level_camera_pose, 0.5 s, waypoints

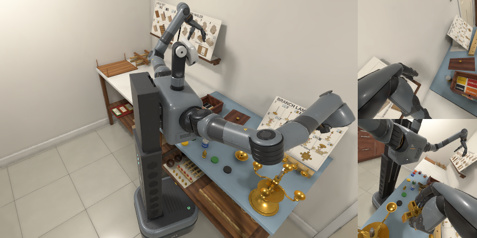R 503 617 625, -14 98 -12, -63 0 78, 29, tips 17 23 123, 25 68 124, 6 69 125, -14 43 57. L 145 470 1471, 1 100 0, -99 1 -17, 96, tips 17 13 122, 29 -106 123, 6 -107 125, -18 -107 121. Base. Camera 966, 3 63 77, 100 -5 0
R626654406486598488437500578029t500500500i500500500m500500500r500500500 L536618618501600500401501483096t500500500i500500500m500500500r500500500 B500500500

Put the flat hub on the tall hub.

R628662391487598487434501576014t505532488i499484495m500485494 L536618618500600500401500483096
